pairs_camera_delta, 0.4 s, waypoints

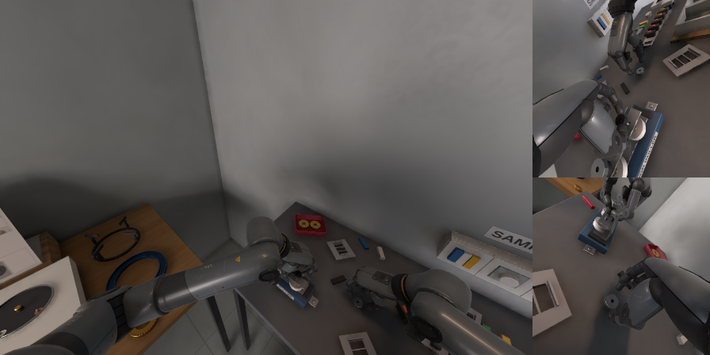R 281 356 527, 1 83 55, -61 -44 66, 20, tips 17 21 123, 26 72 125, 6 44 75, -13 41 66. L 96 295 541, 1 84 54, -97 15 -21, 7, tips 17 -29 107, 25 -61 109, 6 -44 66, -13 -42 58. Base. Camera 621, 0 -84 -54

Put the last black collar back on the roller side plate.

R: position x=+1 y=+1 z=-1 rotation rx=-0.2 ry=+0.1 rz=-0.1 thumb thumb_x=-1 thumb_y=-1 thumb_z=+0 index index_x=+0 index_y=+0 index_z=+0 middle middle_x=+0 middle_y=+0 middle_z=+0 ring ring_x=+0 ring_y=+0 ring_z=-1 | L: position x=+1 y=+9 z=+6 rotation rx=-0.1 ry=+1.0 rz=+0.6 grip=-7 thumb thumb_x=+0 thumb_y=-2 thumb_z=-1 index index_x=+0 index_y=+3 index_z=-2 middle middle_x=+0 middle_y=+0 middle_z=+1 ring ring_x=+0 ring_y=+1 ring_z=+1
